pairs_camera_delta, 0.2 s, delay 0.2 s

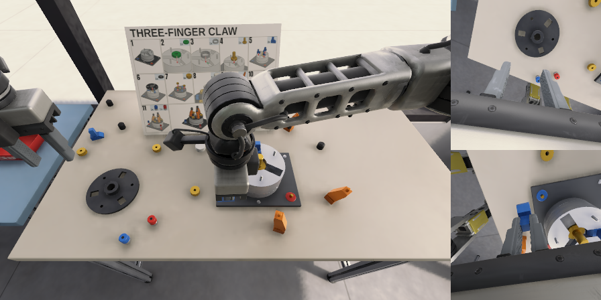R 6 79 402, 0 62 79, -5 -78 62, 13. L -313 11 367, 0 62 79, 98 -17 13, 47. Base. Head 0 52. Camera 488, 0 -62 -78

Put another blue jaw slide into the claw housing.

R: position x=+72 y=-50 z=+17 rotation rx=-0.4 ry=+15.6 rz=+19.0 grip=-13 | L: position x=+0 y=+0 z=+0 | base forward=+0 left=+0 turn_left=+0.0
